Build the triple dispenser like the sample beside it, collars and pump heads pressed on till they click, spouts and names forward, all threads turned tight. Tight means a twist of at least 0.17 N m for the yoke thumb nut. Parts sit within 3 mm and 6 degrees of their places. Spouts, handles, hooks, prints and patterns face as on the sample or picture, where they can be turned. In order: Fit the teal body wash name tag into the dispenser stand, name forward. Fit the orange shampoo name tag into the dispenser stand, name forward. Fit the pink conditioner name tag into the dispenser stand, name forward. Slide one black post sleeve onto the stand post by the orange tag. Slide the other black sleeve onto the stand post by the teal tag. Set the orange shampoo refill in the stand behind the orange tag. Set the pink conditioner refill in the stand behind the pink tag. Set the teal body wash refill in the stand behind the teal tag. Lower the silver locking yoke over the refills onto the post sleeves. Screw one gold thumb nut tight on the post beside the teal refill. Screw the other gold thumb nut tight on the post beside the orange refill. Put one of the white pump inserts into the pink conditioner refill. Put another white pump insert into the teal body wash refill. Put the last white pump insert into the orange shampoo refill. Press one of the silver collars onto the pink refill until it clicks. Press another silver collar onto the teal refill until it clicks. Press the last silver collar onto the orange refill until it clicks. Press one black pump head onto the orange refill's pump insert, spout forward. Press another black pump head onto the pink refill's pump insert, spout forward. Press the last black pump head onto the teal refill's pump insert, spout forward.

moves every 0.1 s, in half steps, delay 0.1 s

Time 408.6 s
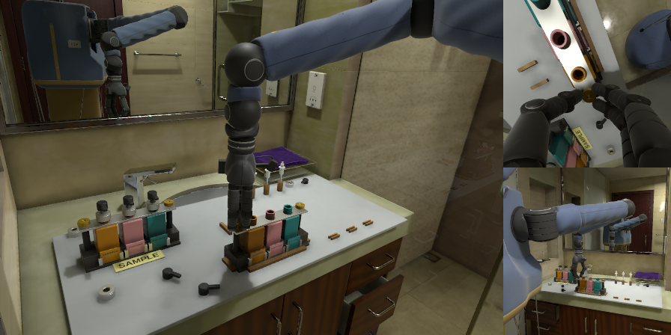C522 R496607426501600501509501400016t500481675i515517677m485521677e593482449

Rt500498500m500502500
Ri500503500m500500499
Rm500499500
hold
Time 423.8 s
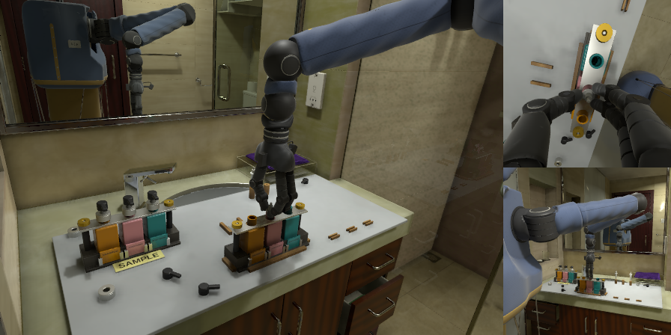C522 R516605439501600499569499427013t500481677i515517678m485516678e615477448

hold
hold
Rt500502499i500498499
Rt500501500i500499500m500499500
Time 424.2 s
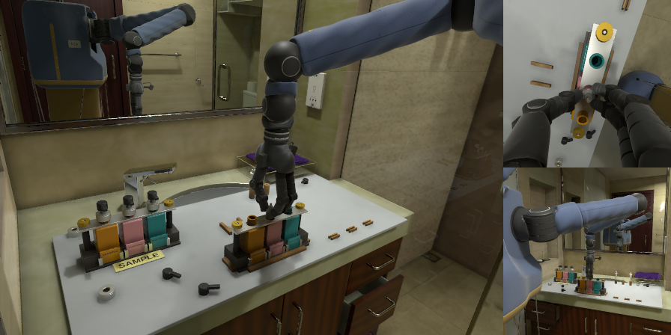C522 R516605439501600500569499427013t500481677i515517678m485516678e615477448

Rt500499500i500501500m500501500
Rt500498500i500502500m500502500
Rt500496500i500504500m500504500
Rt500495500i500505500m500505500
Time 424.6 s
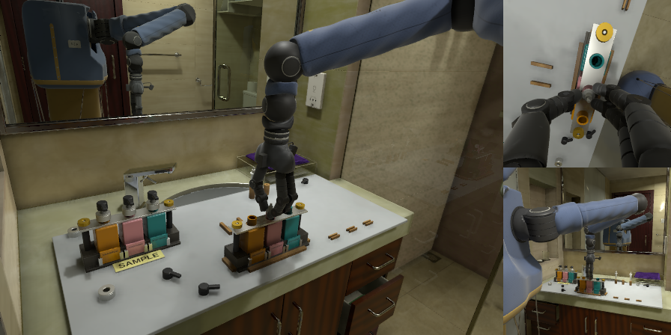C522 R516605439501600500569499427018t500479677i515519678m485518679e615477448

Ri500505500m500506500
Ri500502500
Ri500501500
hold
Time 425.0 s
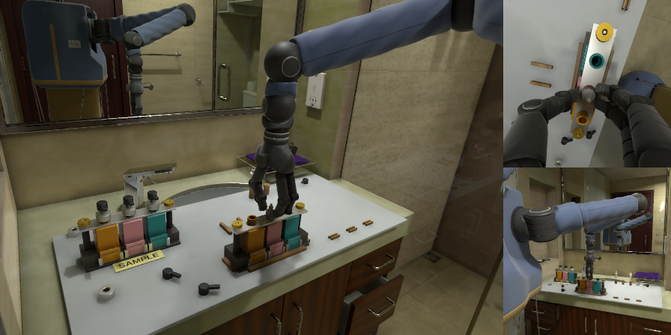C522 R516605439501600500569499427026t500475677i515523678m485524679e615477448

hold
Rm500500499
hold
hold
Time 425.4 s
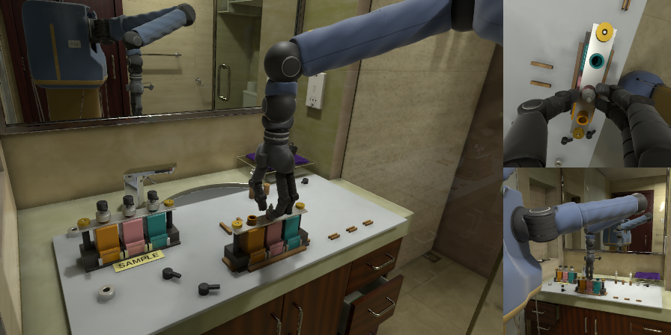C522 R516605439501600500569499427026t500475677i515523678m485524678e615477448

R499476496t500492500i500508500m500508500
R500456498t500489499i500511500m500511500
R502444508e515474493
R507448523t500495500e517476493
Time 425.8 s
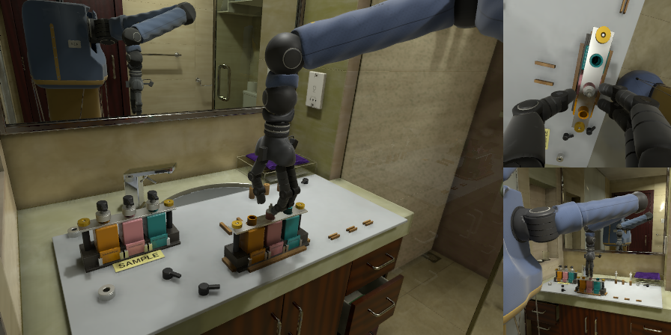C522 R517598440501600500569499427045t500466676i515532678m485533678e617474447

R510466561e517488494
R517488594e518504498
R521500616e515512501
R523504622e507512503
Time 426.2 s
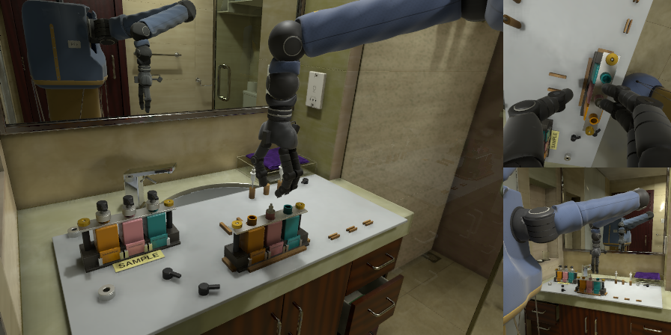C522 R519594458501600499569499427048t500464677i515534678m485535678e620472446

R523506624e499514504
R523506622e491512504
R523506624
R523506622
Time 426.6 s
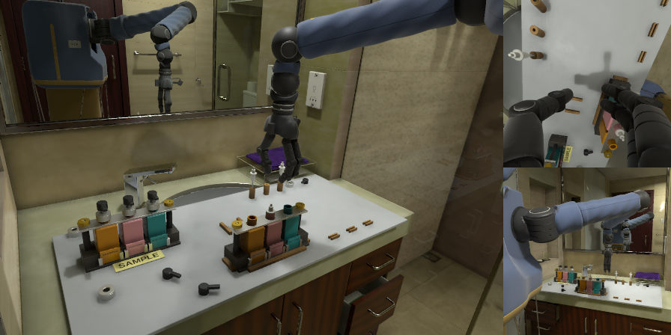C522 R524596484501600498569498427048t500464677i515534678m485535678e619474447

R521506624
R523506624
R523506624e444516507
R523506622504502499500
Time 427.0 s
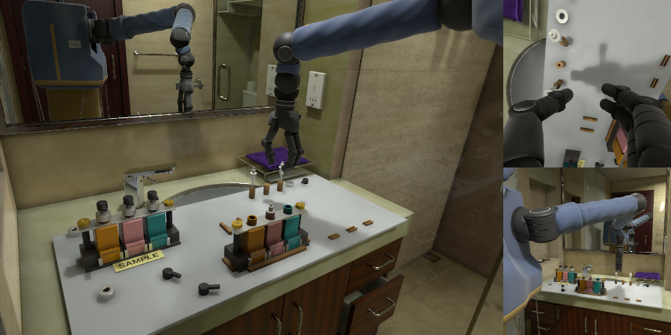C522 R529598511501600498569498427048t500464677i515534678m485535678e611477448

R519504614
R516504601
R513502573506500501500e446544507
R507500544e465544507
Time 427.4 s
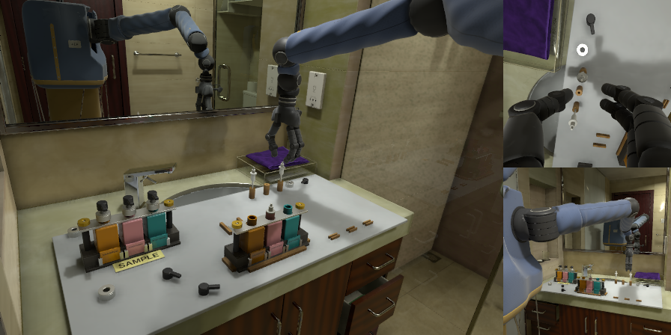C522 R532600533501600498568498427048t500464677i515534678m485535678e598483449

R506500517e478528504
R501496504502500500500
hold
hold
